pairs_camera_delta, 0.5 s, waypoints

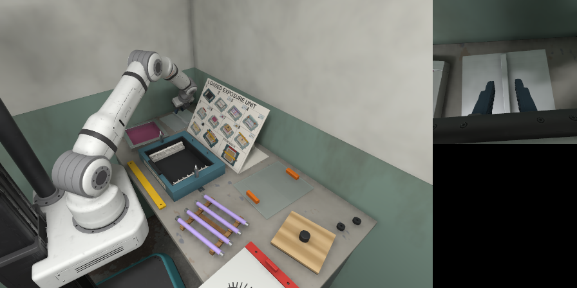R -212 -192 1363, -34 41 85, 77 -40 50, 32. Base. Camera 735, -1 -79 -61

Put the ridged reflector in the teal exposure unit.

position x=-11 y=+22 z=+35 rotation rx=+0.1 ry=+0.0 rz=+0.0
